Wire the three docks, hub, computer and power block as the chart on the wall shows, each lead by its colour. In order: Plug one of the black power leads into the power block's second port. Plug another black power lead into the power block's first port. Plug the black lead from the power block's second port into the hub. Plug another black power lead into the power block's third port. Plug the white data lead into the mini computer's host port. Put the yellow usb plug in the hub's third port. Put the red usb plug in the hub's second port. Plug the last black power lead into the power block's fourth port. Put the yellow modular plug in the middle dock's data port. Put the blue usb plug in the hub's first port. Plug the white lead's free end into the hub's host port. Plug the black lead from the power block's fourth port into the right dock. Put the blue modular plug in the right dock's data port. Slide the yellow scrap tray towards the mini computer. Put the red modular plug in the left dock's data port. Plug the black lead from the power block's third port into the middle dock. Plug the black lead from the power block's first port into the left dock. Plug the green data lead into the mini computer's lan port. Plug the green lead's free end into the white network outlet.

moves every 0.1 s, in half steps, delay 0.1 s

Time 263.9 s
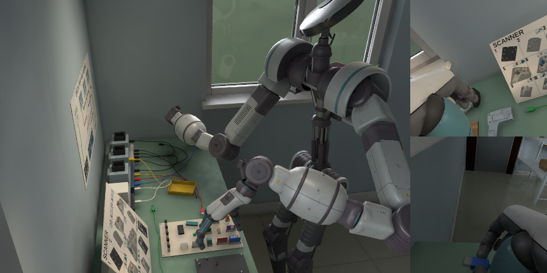C529 R488777752502591540599503489002t524542632i528573635m509555579e524728641 L515712480500600500589500546119t521514652i530370654m506370654e645683455

R434448459502450498500t501510496i501489494
R425466455502448498500t502512495i502487493
R418476454502448498500t502514494i503486492e537518479
R416482452502446498500t502515493i503484491e549530501
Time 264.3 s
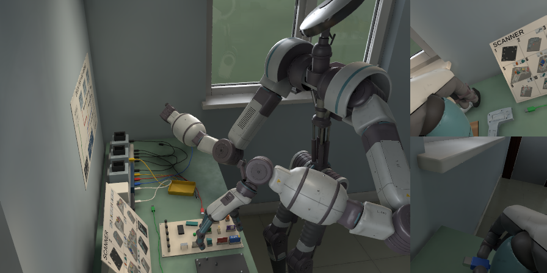C529 R474767744489592539597501524002t524542633i527573635m509556579e529729632 L515712480500600500589500546119t521514652i530370654m506370654e645683455

R418484452502446498500t503516492i503483490e557538522
R418484452500446500500e546530520
R418484452500448500500e530518507
R414482451500448500500e521510502
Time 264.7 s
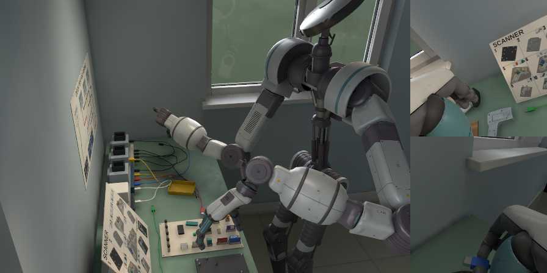C529 R457763734478592533582499558002t524542633i527573635m509556579e538735634 L515712480500600500589500546119t521514652i530370654m506370654e645683455

R414484451500446500500e527518527
R414484453500446500500e525518536
R418486454500446500500e517512527
R414484453500446502500e508506523
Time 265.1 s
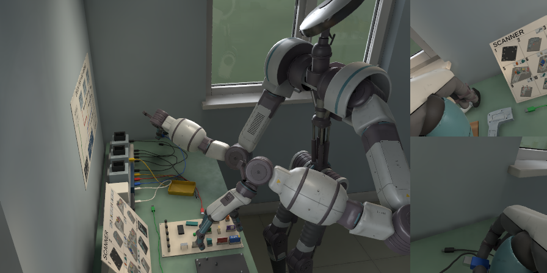C529 R439760724469592524555497583002t525542633i527573635m509556579e542737638 L515712480500600501589500546119t521514652i530370654m506370654e645683455

R414484453500448502500e513512559
R415494457500448502500e517518603
R416506461500448500500e518514629
R428524473498454500500e513506614
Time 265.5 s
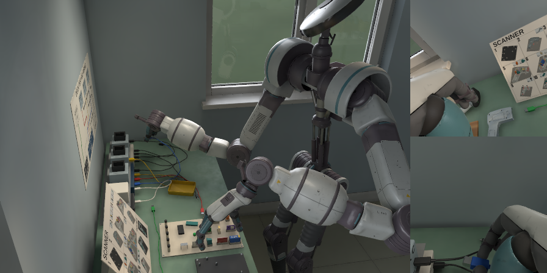C529 R421758714463592513522495597002t525542633i527573635m509556579e544739650 L515712480500600501589499546119t521513652i530370654m506370654e645683455

R442540482498462502500e508500576
R460546491498472502500
R473536495498482502500
R487522498
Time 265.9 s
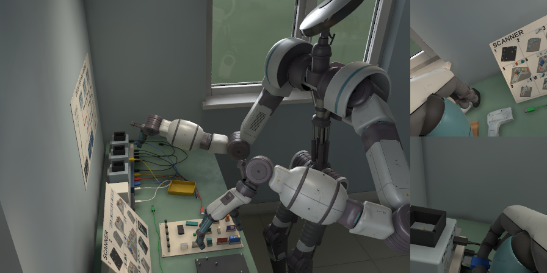C529 R410765710461592505499494600002t525542633i527573635m509556579e544740666 L515712480500600500589500546119t521514652i530370654m506370654e645683455

R496510501498496502500
Rt502514494i503485491
Rt501510496i502488493m500500499
R500500502t501506498i501492495m500500498
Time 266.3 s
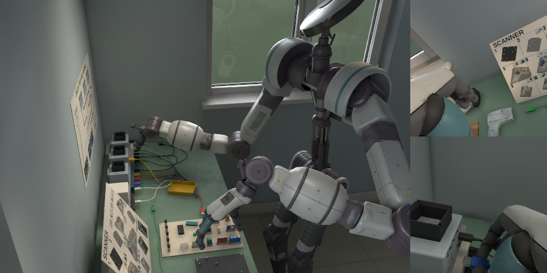C529 R409766710460592503496495600002t525542633i527573636m509556579e545740667 L515712480500600500589500546119t521514652i530370654m506370654e645683455

Rm500500499
hold
R498500500496500503500m500500501
R489498498487492508500
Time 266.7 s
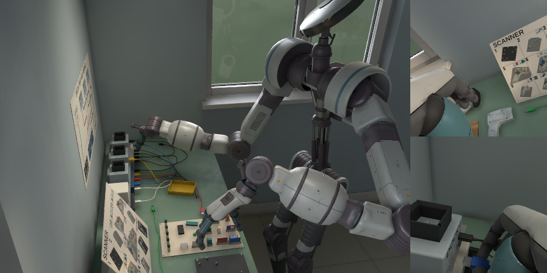C529 R409767710460592503496495600002t525542633i527573635m509556578e545740667 L515712480500600501589500546119t521514652i530370654m506370654e645683455

R479498498478486514500
R479498498482488511500t501507497i502491495
R481498497t501509496i502490494
R485498497498500502500t501508497i502490495
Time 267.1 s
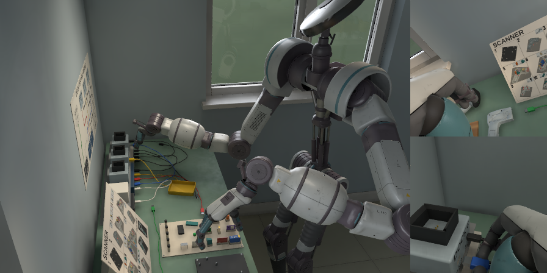C529 R405766709454588490489506599002t525542633i527573635m509556578e546740668 L515712480500600501589500546119t521514652i530370654m506370654e645683455

R489500498t501506498i502492496
R491500498t501507497i502491495
R490500500t501509496i502490494
R490502500t501511495i502488493
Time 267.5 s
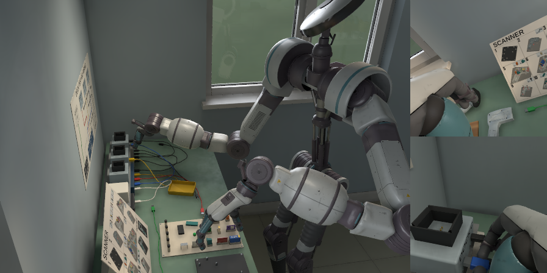C529 R403766708453588490490506599002t525541633i527572635m509556578e544739668 L515712480500600501589500546119t521513652i530370654m506370654e645683455

Rt502513495i502487492
Rt503515494i503485491
Rt503516493i503484490
hold
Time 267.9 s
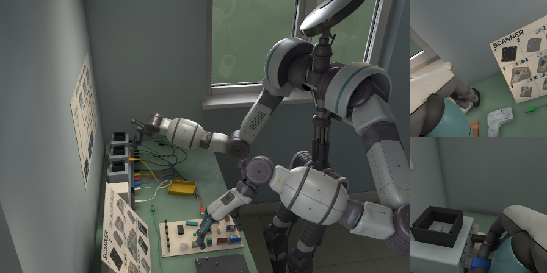C529 R403766708453588490490506599002t524542633i527572635m509556578e544739667 L515712480500600500589500546119t521513652i530370654m506370654e645683455

hold
hold
hold
hold
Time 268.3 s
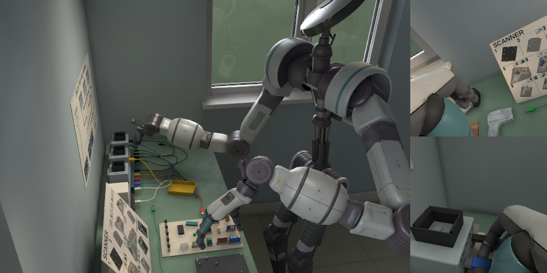C529 R403766708453588490490506599002t523542632i527572635m509556578e544739667 L515712480500600500589500546119t521514652i530370654m506370654e645683455

hold
R500502502
R509502502
R513504504
R515502503t503512495i502487493
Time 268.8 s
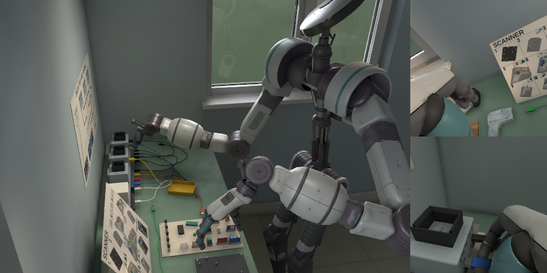C529 R403766708453588490489506599002t524542632i527572635m509556578e544739668 L515712480500600500589500546119t521514652i530370654m506370654e645683455

Rt503508497i502491495m500500499
R504498499t502506498i501493496
hold
Rm500500501
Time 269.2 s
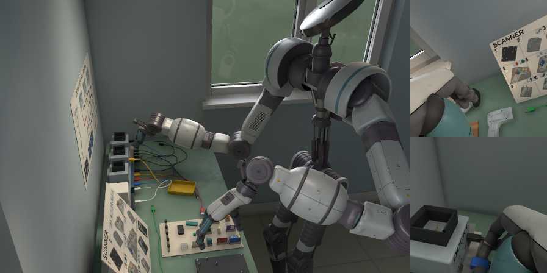C529 R405766709453588490489506599002t525541633i527572635m509556578e546740668 L515712480500600500589500546119t521514652i530370654m506370654e645683455

R498500500502500498500
R493496497512498488500
R487492494523496480500
R485494495519498482500t501507498i501492496
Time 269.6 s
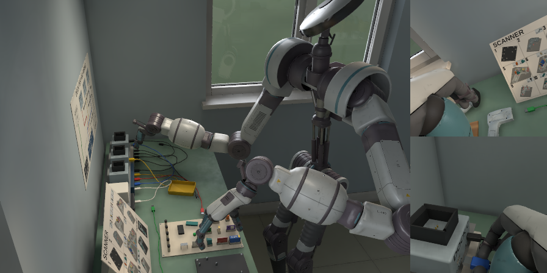C529 R405766709456590492489503599002t525541633i527572635m509556578e545740668 L515712480500600500589500546119t521514652i530370654m506370654e645683455

R487500496e481490508
R491502498502500498500
R493498497
Rt501509496i502490494
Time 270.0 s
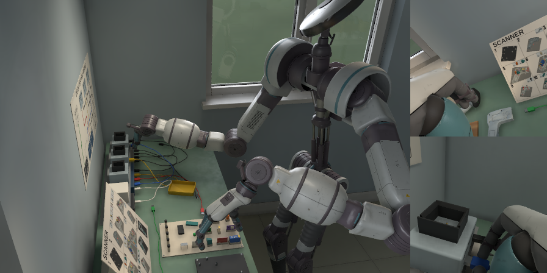C529 R403766708464593500488496599002t525541633i527573635m509556579e540737669 L514712480500600501589500546119t521513652i530370654m506370654e645683455

Rt501511495i502488493
Rt502513494i503487492
Rt502515494i503485492
Rt502516493i504484491
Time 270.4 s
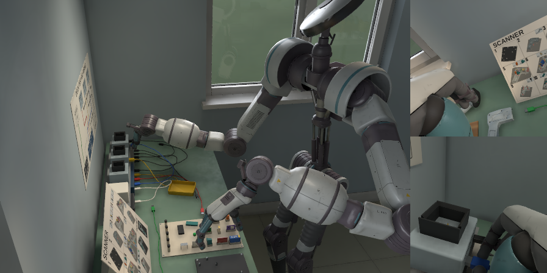C529 R403765708464593500488496599002t525542633i527573635m509556579e540737669 L515712480500600500589500546119t521514652i530370654m506370654e645683455

Ri503484490
Ri500483489
Ri494482488
hold
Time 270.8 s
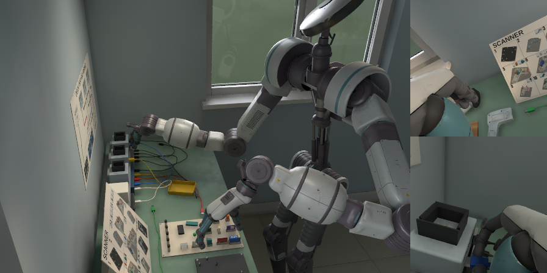C529 R403765709463593499488496599001t525543633i532573635m509556579e540737669 L515712480500600500589500546119t521514652i530370654m506370654e645683455

Rt504515493i502483490
hold
R494500499
R487500496
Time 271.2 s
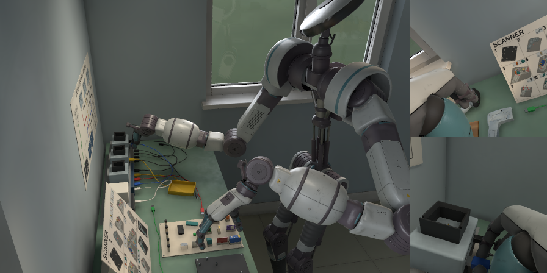C529 R403765708464593500488496599002t525542633i529573635m509556579e540737669 L515712480500600501589500546119t521514652i530370654m506370654e645683455

R480500493
R478500492
R478500492
hold
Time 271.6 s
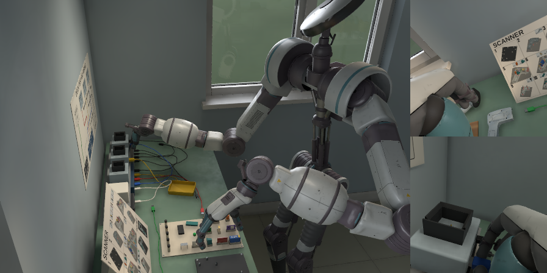C529 R401765708464593500488496599002t524543633i529573635m509556579e538736669 L515712480500600500589500546119t521513652i530370654m506370654e645683455

Rt503516492i502483491
hold
hold
hold
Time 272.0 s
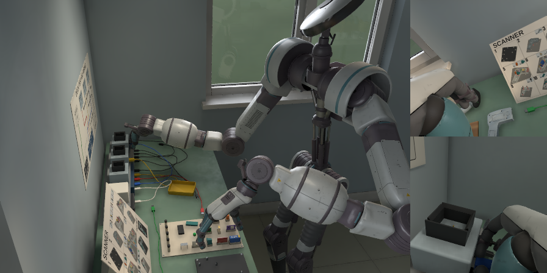C529 R400766708463593500489496599001t523543632i533573635m509556579e537736669 L515712480500600500589500546119t521514652i530370654m506370654e645683455

hold
R495498497502496500500t502508497i497490495
R502500502500498500500t500499500i500499500
R502502502i500501500
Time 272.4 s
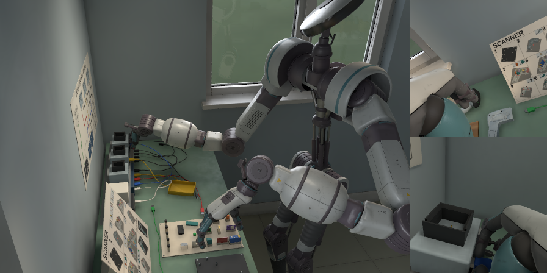C529 R400766708463593499490497599000t523543632i534573636m509556579e537736668 L515711480500600500589500546119t521514652i530370654m506370654e645683455

R504502501502498498500t500499500
R512500500512498500500t500499500i500501500
R521498502520498500500i500501500m500500501
R529502503525498502500t501497500i499503500m500499505
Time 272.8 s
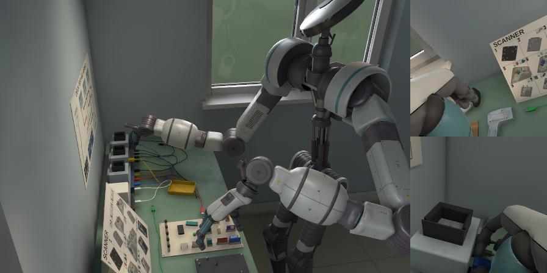C529 R401766708463593502490494599004t523541633i534575636m509556579e539737668 L515712480500600501589500546119t521514652i530370654m506370654e645683455

R527504503523500502500t501497500i498503499
R516506501514500501500i498502500
R506502499t501500500i497501500m500499505
R500500500i497500500m500500507
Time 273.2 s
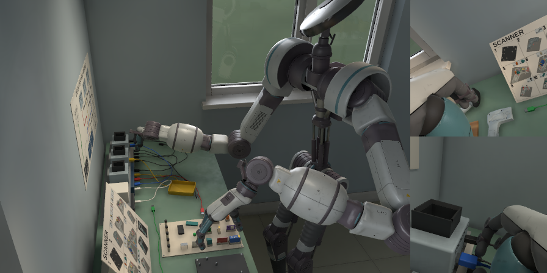C529 R407766709462591515490480597007t523538633i532578635m509555583e545740670 L515712480500600501589500546119t521514652i530370654m506370654e645683455

Ri496500500m500500507
Rm500500505
Ri498500500
R500500500500500502500t500503501i499496500m500500502
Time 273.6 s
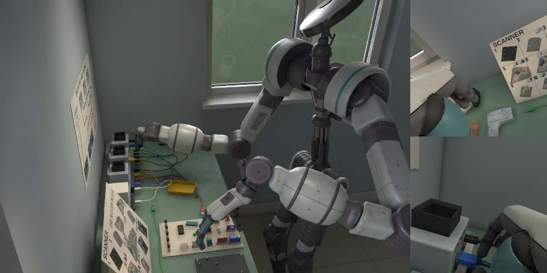C529 R407766710462591515490479597007t524539633i528578636m509554591e545740670 L515712480500600501589500546119t521514652i530370654m506370654e645683455

R500502502t500504501i499495500
R500502502500502502500t500504501i500495500
Rt500504500i500495500
Ri501495500
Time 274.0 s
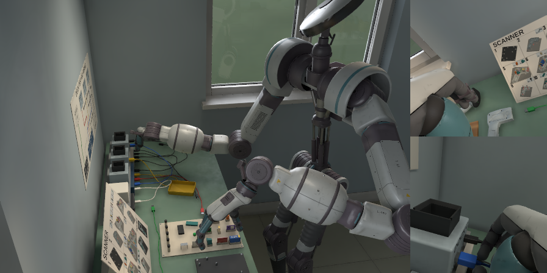C529 R407767710461591516490479597001t524542634i527573636m509554593e546740670 L515712480500600501589500546119t521514652i530370654m506370654e645683455

Rt500500499i501495500
R498500498t501503498i501496498m500500499
R493498497t501511495i502490494m500500496
R489496494t502518491i503484490
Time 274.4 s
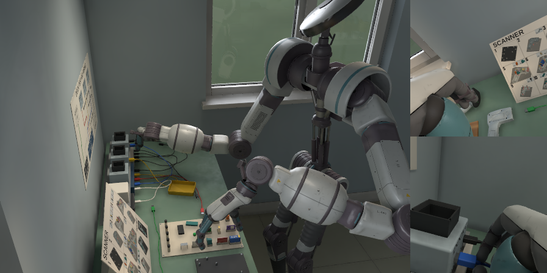C529 R407767710461591516491479597000t524543634i527570636m509554593e546740670 L515712480500600501589500546119t521513652i530370654m506370654e645683455

R486496492t502519490i503483489m500500496
R484496491t503518490m500500496
R480496491t503518490i503482489m500500496
R477494488i503482489m500500496
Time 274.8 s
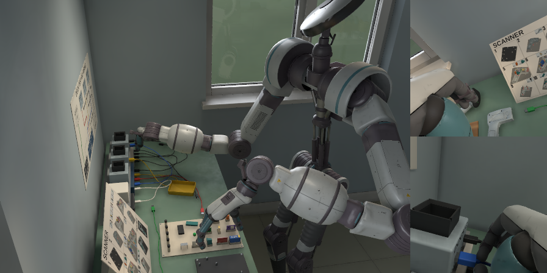C529 R407767710461591516491479597000t524545633i528570636m509555587e545740669 L515712480500600500589500546119t521514652i530370654m506370654e645683455

R475494486m500500496
R475496486
Ri503484491m500500496
hold
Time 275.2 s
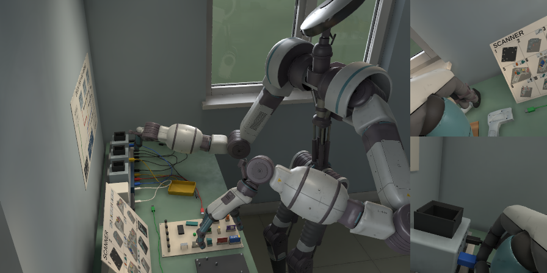C529 R406766709461591516492479597000t524549632i528568634m509555583e544739668 L515711480500600500589500546119t521513652i530370654m506370654e645683455

Rm500501497
Rt502515492
R487500494t502512493i502486492m500501500
R498500500500500500500t501503497i501496496m500499506
